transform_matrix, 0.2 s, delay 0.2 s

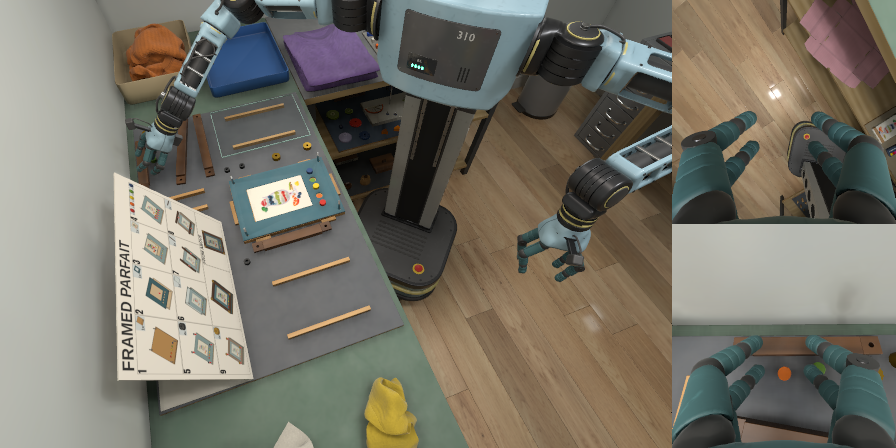R 461 -697 837, 47 -48 -74, -71 -71 0, 44, tips 19 -30 131, 19 30 131, -19 30 131, -19 -30 131. L 390 344 929, 20 3 -98, 17 -99 0, 56, tips 19 36 131, 19 -36 131, -19 -36 131, -19 36 131. Base. Camera 888 107 1636, -49 -23 -84, -42 91 -1
right matrix: 0.526 -0.708 0.471 0.461 -0.524 -0.706 -0.477 -0.697 0.670 0.004 -0.743 0.837; gripper: 0.044; thumb: 0.019 -0.030 0.131; index: 0.019 0.030 0.131; middle: -0.019 0.030 0.131; ring: -0.019 -0.030 0.131
left matrix: 0.965 0.173 0.196 0.390 0.169 -0.985 0.034 0.344 0.199 0.001 -0.980 0.929; gripper: 0.056; thumb: 0.019 0.036 0.131; index: 0.019 -0.036 0.131; middle: -0.019 -0.036 0.131; ring: -0.019 0.036 0.131
base: 0.000 0.000 0.000

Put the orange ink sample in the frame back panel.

right matrix: 0.526 -0.708 0.471 0.460 -0.524 -0.706 -0.476 -0.696 0.670 0.003 -0.743 0.817; gripper: 0.030; thumb: 0.019 -0.022 0.131; index: 0.019 0.023 0.131; middle: -0.019 0.023 0.131; ring: -0.019 -0.021 0.132
left matrix: 0.965 0.173 0.196 0.390 0.169 -0.985 0.033 0.344 0.199 0.002 -0.980 0.929; thumb: 0.019 0.037 0.131; index: 0.019 -0.036 0.130; middle: -0.019 -0.036 0.130; ring: -0.019 0.036 0.130
